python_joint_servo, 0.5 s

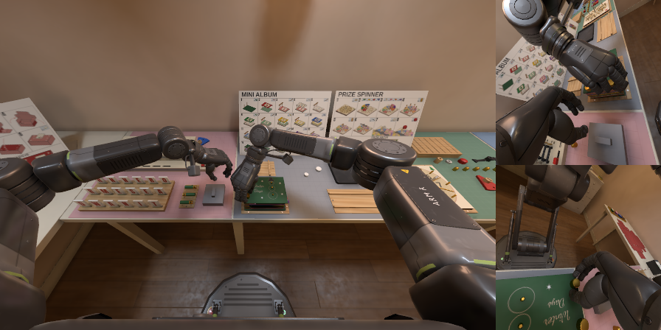R joints 79 16 -93 75 118 -79 -91, 404 3 78, 0 1 -100, -81 59 0, 24, tips 15 27 125, 23 66 125, 6 66 125, -10 41 65, -22 39 59. L joints 79 47 -89 105 81 -47 -2, 463 104 114, 0 0 -100, -50 87 0, 28, tips 15 -25 125, 24 -68 125, 6 -68 126, -10 -40 66, -21 -39 59. Torso joints 314. Base. Head 0 47. Camera 85 1 603, 66 0 -75, 0 -100 0
right.servo_j([1.387, 0.285, -1.630, 1.315, 2.064, -1.374, -1.590])
right.gripper.move(0.024)
right.move_thumb(0.015, 0.027, 0.125)
right.move_index(0.023, 0.066, 0.125)
right.move_middle(0.006, 0.066, 0.125)
right.move_ring(-0.010, 0.041, 0.065)
right.move_little(-0.022, 0.039, 0.059)
left.servo_j([1.381, 0.819, -1.554, 1.841, 1.407, -0.829, -0.027])
left.gripper.move(0.028)
left.move_thumb(0.015, -0.025, 0.125)
left.move_index(0.024, -0.068, 0.125)
left.move_middle(0.006, -0.068, 0.126)
left.move_ring(-0.010, -0.040, 0.066)
left.move_little(-0.021, -0.039, 0.059)
torso.move(0.314)
base.move(0.000, 0.000, 0.000)
head.move(0.002, 0.820)

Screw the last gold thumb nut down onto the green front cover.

right.servo_j([1.446, 0.025, -1.738, 1.070, 2.011, -1.771, -2.260])
right.gripper.move(0.023)
right.move_thumb(0.014, 0.028, 0.124)
right.move_ring(-0.010, 0.040, 0.066)
right.move_little(-0.021, 0.039, 0.060)
left.servo_j([1.382, 0.817, -1.554, 1.841, 1.406, -0.830, -0.024])
left.move_ring(-0.010, -0.041, 0.066)
